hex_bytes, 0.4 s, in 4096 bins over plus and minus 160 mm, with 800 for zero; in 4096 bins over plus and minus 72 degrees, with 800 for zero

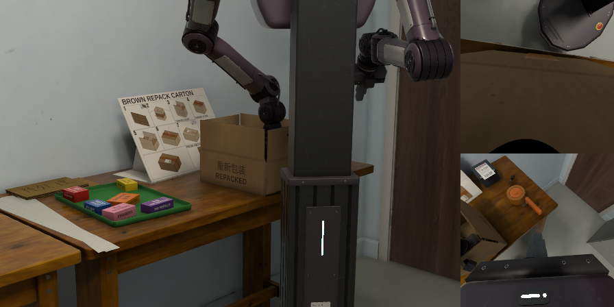R 400 236 1945, -4 79 62, 99 -6 13, 0. L 129 490 1916, 0 100 0, -67 0 -74, 105. Base. Camera 520, 0 21 98, 100 0 0

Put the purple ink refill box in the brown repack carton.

800800800800800800FFF7F680776F8008008000AD800800800
